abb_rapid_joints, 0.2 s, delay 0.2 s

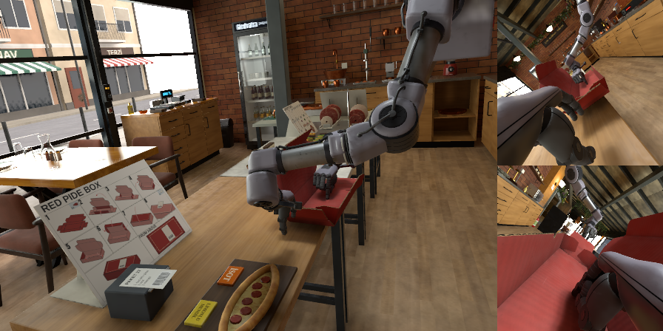R joints 13 -6 59 60 -78 -103, 413 -10 812, 2 46 -89, 3 89 46, 0, tips 21 44 80, 21 50 125, 5 43 74, -11 40 66, -27 37 59. L joints 4 40 71 95 -84 -102, 386 403 896, 10 -28 -95, -14 95 -29, 56, tips 15 -12 124, 24 -84 126, 5 -83 125, -11 -40 66, -27 -37 59. Torso joints 616. Base. Camera -37 1245 1339, 51 -81 -27, -86 -50 -11
T_ROB_R: MoveAbsJ [13.5,-6.2,59.0,60.1,-77.8,-103.5], vmax, fine, tool0;
T_ROB_R: g_MoveTo 0.0;
T_ROB_R: Set_thumb [21.2,43.7,80.4];
T_ROB_R: Set_index [20.7,50.1,125.4];
T_ROB_R: Set_middle [5.0,43.4,74.2];
T_ROB_R: Set_ring [-11.3,39.8,66.3];
T_ROB_R: Set_little [-27.0,37.3,59.5];
T_ROB_L: MoveAbsJ [4.4,40.0,71.4,95.0,-84.3,-102.0], vmax, fine, tool0;
T_ROB_L: g_MoveTo 55.8;
T_ROB_L: Set_thumb [15.2,-12.5,124.2];
T_ROB_L: Set_index [23.9,-83.9,125.6];
T_ROB_L: Set_middle [5.0,-82.7,125.4];
T_ROB_L: Set_ring [-11.3,-39.7,65.9];
T_ROB_L: Set_little [-26.9,-37.1,59.4];
Set_torso [615.9];
Set_base [0.0,0.0,0.0];

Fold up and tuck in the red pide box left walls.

T_ROB_R: MoveAbsJ [13.7,-6.5,56.4,59.3,-76.2,-105.3], vmax, fine, tool0;
T_ROB_R: Set_thumb [21.2,43.8,80.2];
T_ROB_R: Set_index [20.6,50.6,125.3];
T_ROB_R: Set_middle [5.0,43.8,74.3];
T_ROB_R: Set_ring [-11.1,39.9,66.5];
T_ROB_R: Set_little [-26.9,37.3,59.4];
T_ROB_L: MoveAbsJ [4.5,39.5,65.9,103.5,-87.9,-110.8], vmax, fine, tool0;
T_ROB_L: g_MoveTo 47.2;
T_ROB_L: Set_thumb [15.2,-18.2,123.7];
T_ROB_L: Set_index [23.5,-77.1,125.1];
T_ROB_L: Set_middle [5.0,-75.2,124.9];
T_ROB_L: Set_ring [-11.2,-39.7,65.7];
T_ROB_L: Set_little [-26.8,-37.1,59.1];
Set_torso [614.6];
Set_base [0.0,0.1,0.0];
